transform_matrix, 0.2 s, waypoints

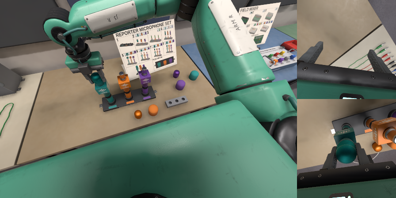R 473 111 223, 0 0 -100, -8 -100 0, 42. L 447 460 297, -1 0 -100, -60 80 1, 110. Base. Camera 117 -17 566, 48 -15 -86, -30 -95 0
right matrix: 0.997 -0.083 0.004 0.473 -0.083 -0.997 0.002 0.111 0.004 -0.002 -1.000 0.223; gripper: 0.042
left matrix: -0.797 -0.604 -0.011 0.447 -0.604 0.797 0.002 0.460 0.008 0.008 -1.000 0.297; gripper: 0.110
base: 0.000 0.000 0.000

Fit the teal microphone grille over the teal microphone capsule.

right matrix: 0.859 -0.511 0.008 0.474 -0.511 -0.859 -0.009 0.111 0.012 0.004 -1.000 0.218; gripper: 0.033
left matrix: -0.797 -0.604 -0.012 0.448 -0.604 0.797 0.003 0.460 0.007 0.009 -1.000 0.297
base: 0.000 0.000 0.001
